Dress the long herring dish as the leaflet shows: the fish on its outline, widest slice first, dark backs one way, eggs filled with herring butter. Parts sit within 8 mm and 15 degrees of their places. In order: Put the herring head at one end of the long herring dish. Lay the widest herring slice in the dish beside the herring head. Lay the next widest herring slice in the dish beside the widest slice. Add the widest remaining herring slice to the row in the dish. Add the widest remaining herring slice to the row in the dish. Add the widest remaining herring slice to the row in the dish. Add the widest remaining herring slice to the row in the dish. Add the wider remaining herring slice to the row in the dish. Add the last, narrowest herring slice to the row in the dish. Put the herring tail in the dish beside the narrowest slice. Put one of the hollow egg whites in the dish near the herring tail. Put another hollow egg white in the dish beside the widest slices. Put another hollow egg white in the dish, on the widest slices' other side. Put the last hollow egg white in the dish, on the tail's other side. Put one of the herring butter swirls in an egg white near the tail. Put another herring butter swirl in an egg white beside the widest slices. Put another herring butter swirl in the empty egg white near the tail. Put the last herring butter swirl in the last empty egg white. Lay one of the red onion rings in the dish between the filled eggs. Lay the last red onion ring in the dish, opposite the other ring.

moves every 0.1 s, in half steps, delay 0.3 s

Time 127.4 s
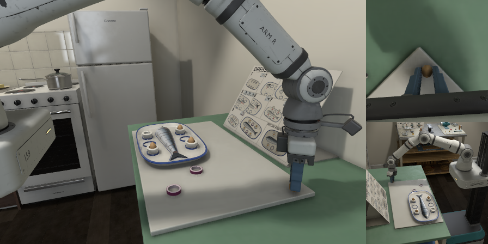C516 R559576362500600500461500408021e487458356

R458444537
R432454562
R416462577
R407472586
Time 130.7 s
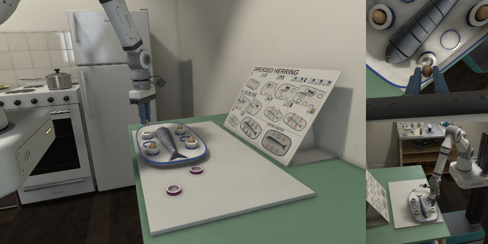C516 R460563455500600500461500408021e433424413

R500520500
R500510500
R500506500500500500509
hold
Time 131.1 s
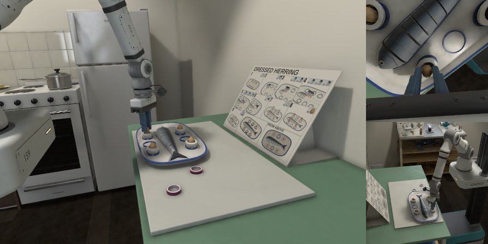C516 R460571455500600500461500408021e435430416

hold
hold
hold
hold
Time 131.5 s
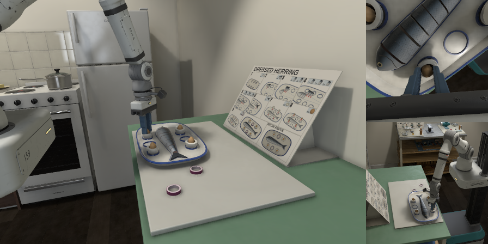C516 R460572455500600500461500408030e435431417

R500490500
R499480498
R499466498
R501456494500500500519
R509448475
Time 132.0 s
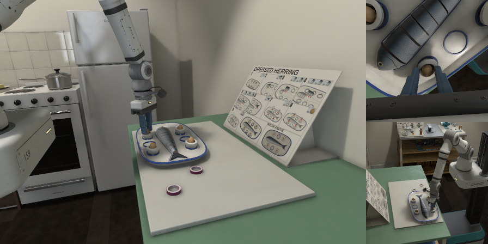C516 R460571455500600500461500408030e435430417

R517450447
R528468415
R535488395
R538500385
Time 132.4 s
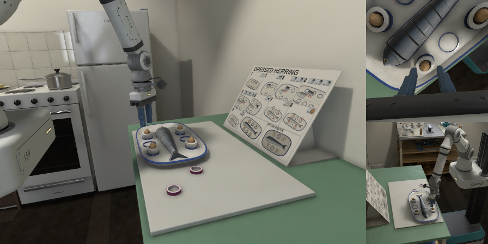C516 R461562452500600500461500408041e433424412

R538500385
R537500384
R538500382
R538500382
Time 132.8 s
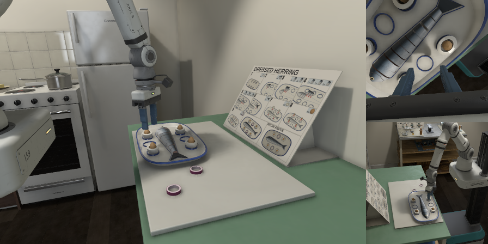C516 R468559431500600500461500408049e438417401

R539500384
R538500382
R538502382
R538508382
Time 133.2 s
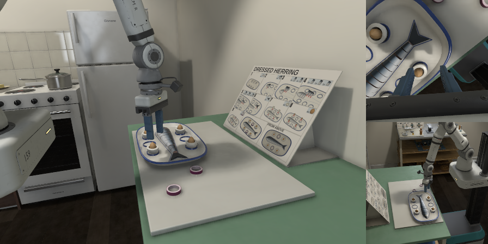C516 R475559408500600501461500408049e444414388

R538518385
R537538394
R532554404
R525552428
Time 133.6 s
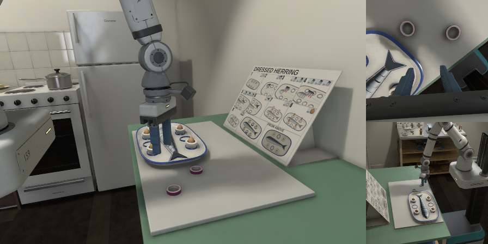C516 R484561381500600501461501408049e453414370

R517538454
R509518478
hold
R502500499499500498500
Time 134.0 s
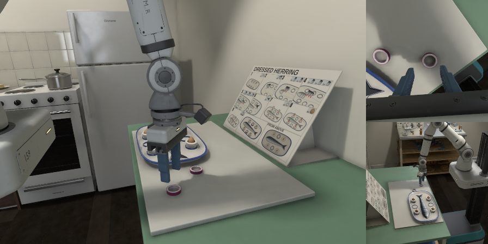C516 R489570366499600501461501408049e463421361

hold
hold
hold
R500510503
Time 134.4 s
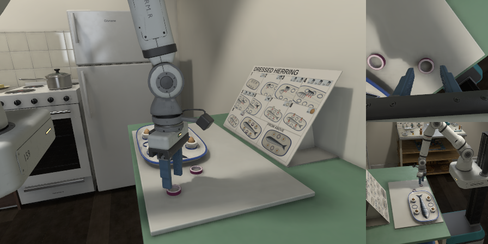C516 R489571365500600500462500408049e464422361

R501520504
R501530504
R498532501500500500484
R500524500
R500512500
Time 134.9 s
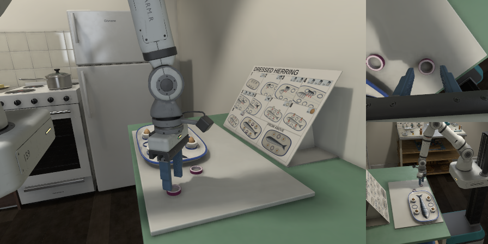C516 R489573366500600500461500408049e466423361

hold
hold
hold
hold
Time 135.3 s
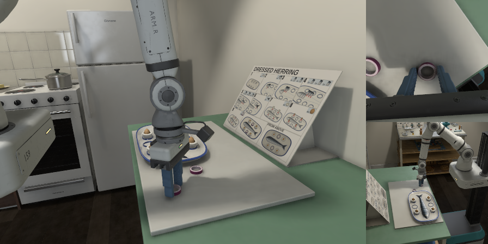C516 R489578366500600500461500408034e469427362

hold
R500490500
R499476498
R497458500
R495448504
R491444527500498500500
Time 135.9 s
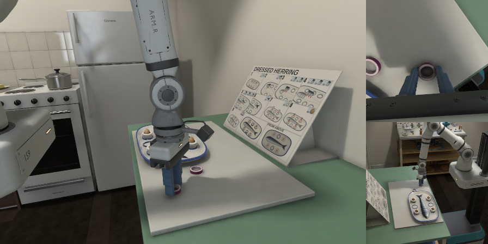C516 R489576366500600500461500408034e468425362

R481446557500496500500
R468454590498494501500
R460462612500494500500
R457472624501492502500
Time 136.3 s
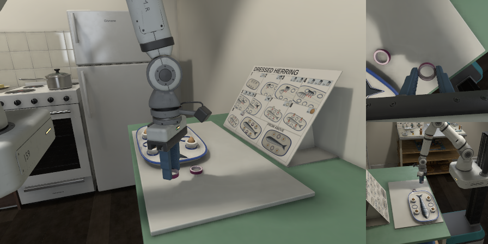C516 R488567369500600500462500407034e461419362

R458480626501492502500
R458490626501492502500
R455498625501492502500
R455506625503492500500
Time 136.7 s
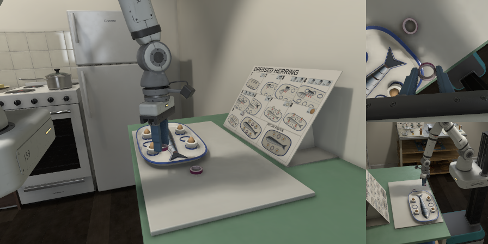C516 R479559394500600499467499405034e448413378

R458514626503492500500
R462530618501494502500
R465544605500494500500
R474544578
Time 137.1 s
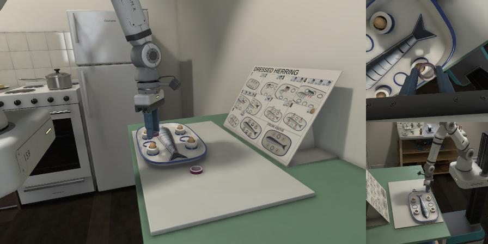C516 R471560420500600500473500404034e441415393

R483532551503496500500
R493516523
hold
hold
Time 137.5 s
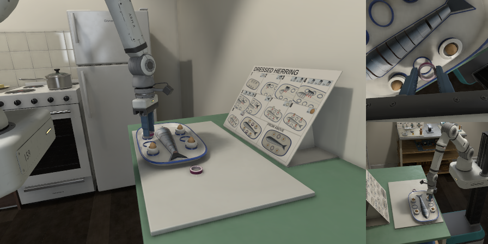C516 R465567436500600499476499403034e440423406

R500500500
hold
R500506500
R501518502
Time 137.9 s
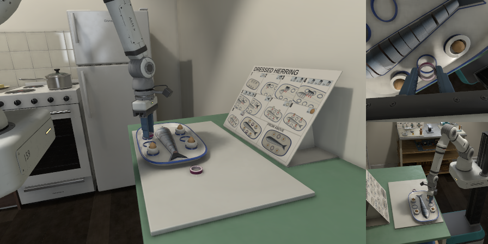C516 R464568437500600500476500403034e440424407

R501528502
R501534502
R500530500
R500520500
R499510498
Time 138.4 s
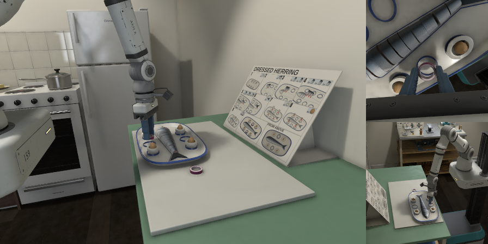C516 R465572437500600500476500403034e442427409

R500506500
R500504500500500500510
hold
hold
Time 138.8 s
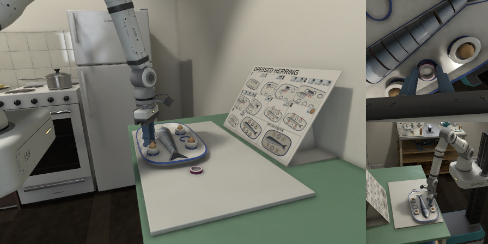C516 R465576437500600500476500403034e443429410

hold
hold
hold
hold
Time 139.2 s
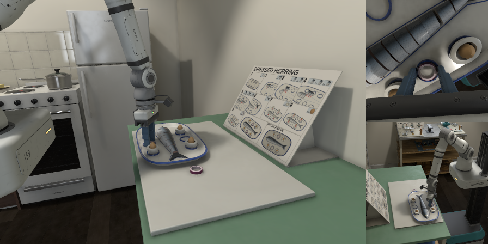C516 R465576437500600500476500403044e443430411

hold
R499492498
R499484498
R500472500
R502462496500502500505
R517454477500504500500
R537450454500508500500
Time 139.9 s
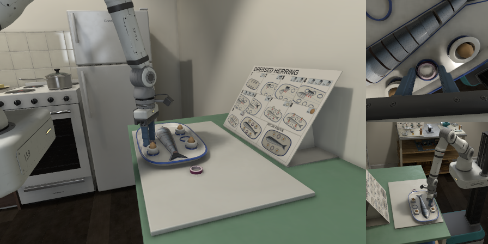C516 R465574437500600500476500403044e442427409

R560454426500514500500
R575462407500518500500
R582470397498520501500
R584478395497520500500
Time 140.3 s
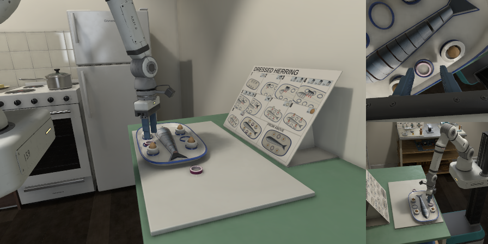C516 R470565431500600500472500404049e443420400

R584494395499520498500
R583510398499520498500
R580536403499520498500
R569554416499516498500
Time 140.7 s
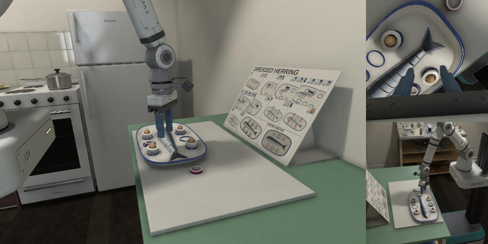C516 R486560411500600500459500409049e451417385

R552554437500512500500
R534540459500508500500
R517520479
hold
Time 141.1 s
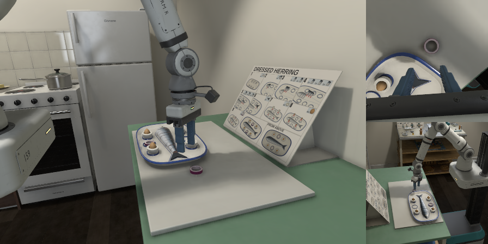C516 R501567392500600500448500414049e463425376

R500500500499500498500
hold
hold
hold
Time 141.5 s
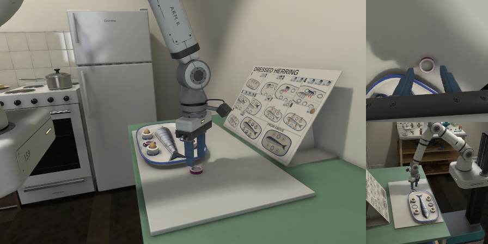C516 R504571389500600501446500416049e466427375

R500510500
R502522499
R502532499
R502532499500500500484
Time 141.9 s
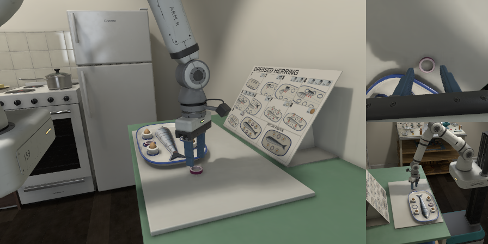C516 R504572389500600500446500416049e466427375

R500524500
R498512501
R500504500
hold
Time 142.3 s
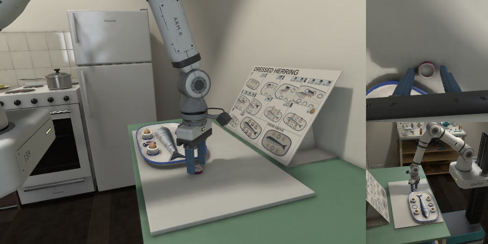C516 R504578388500600500446500416041e469432376

hold
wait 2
R500490500
R498476501
R498456501
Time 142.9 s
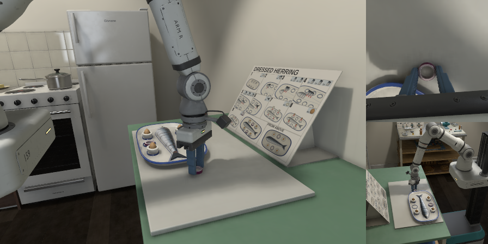C516 R504578388500600500446500416034e469432376

R498446504
R497442525500496500500
R494446555500492500500
R490452589500486500500
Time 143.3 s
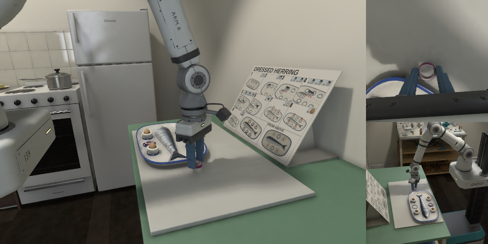C516 R504571389500600500446500416034e465427375

R487462611500482500500
R485474622500480500500
R488484625500480500500
R487498624501480502500
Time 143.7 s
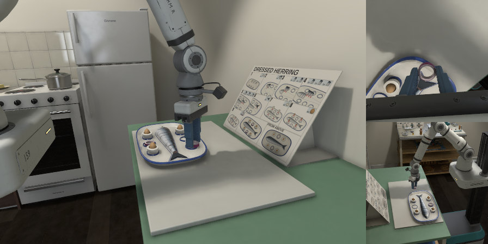C516 R503562401500600500452500412034e460422379

R485510622501480502500
R487528614501482502500
R490540601500484500500
R492540575500488500500
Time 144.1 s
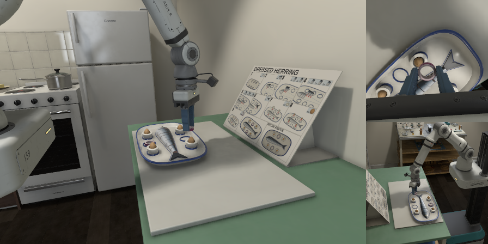C516 R500560426500600500465500406034e454424392

R495530549502492499500
R497514522
hold
R500500500
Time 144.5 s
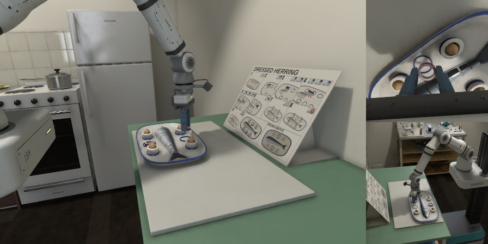C516 R498568446500600499475499403034e454435406

hold
hold
R500512497
R499524498
R500534500
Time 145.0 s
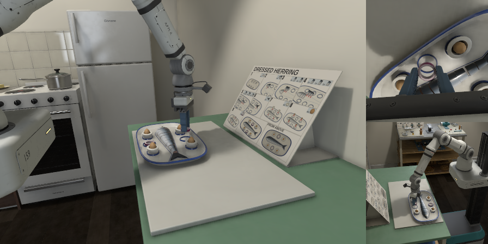C516 R498568447500600500476500403034e454436406

R500532500
R499526498
R500516500
R500510500
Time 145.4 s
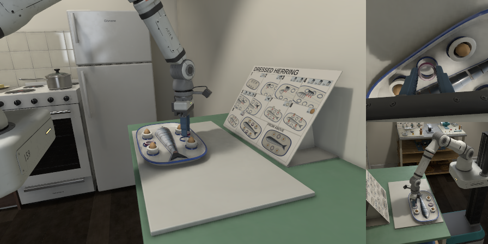C516 R498573447500600500475500403034e455439407

R500506500500500500510
hold
hold
hold
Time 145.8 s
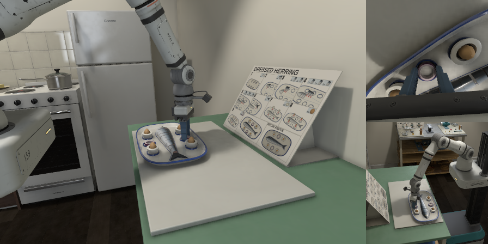C516 R498577447500600500475500403034e456442408

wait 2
R500488500
R500474500
R500458500
R497450500500500500507
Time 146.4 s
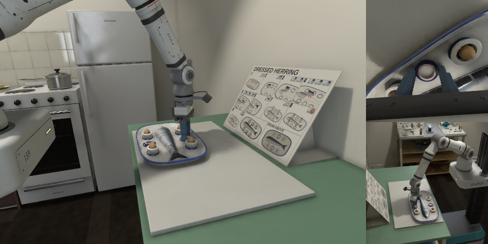C516 R498577446500600500475500403044e457442409

R493450500
R486452501500500500518
R472444504
R459430506500500500517
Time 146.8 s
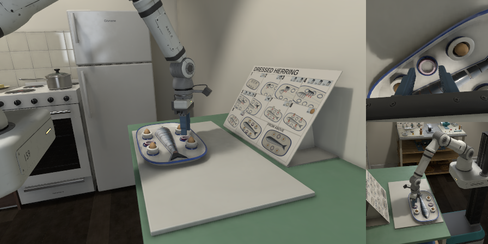C516 R497568447500600500475500403050e453435406

R446424509
R437424510500500503514
R433430508
R436438509500500500505
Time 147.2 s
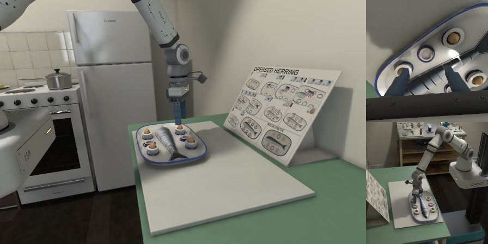C516 R493558447501600500475500403072e448428404

R449454506500500500500
R466470506
R484486505
hold
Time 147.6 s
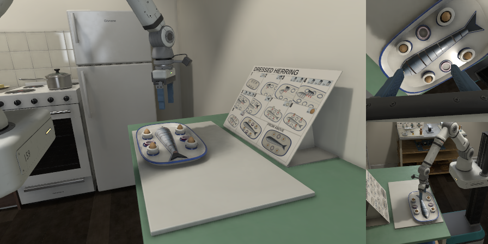C516 R479542450501600500475500403091e435415399

hold
hold
hold
hold
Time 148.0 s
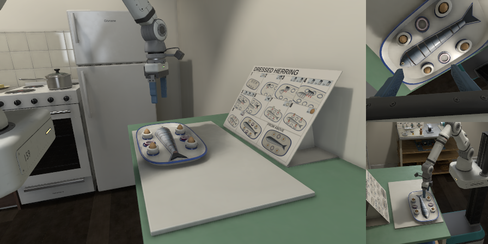C516 R475539450500600500475500403091e433414399

hold
hold
hold
hold
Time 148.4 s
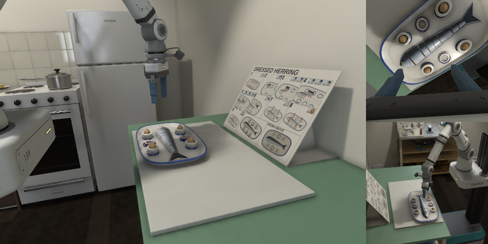C516 R476540450500600500475500403091e433414399

hold
hold
hold
hold
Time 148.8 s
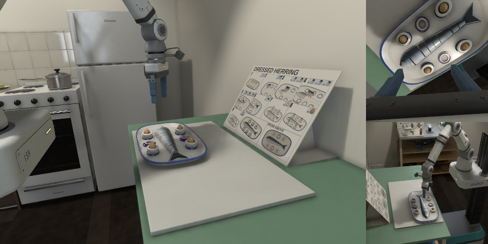C516 R476540450500600500475500403091e433414399

done
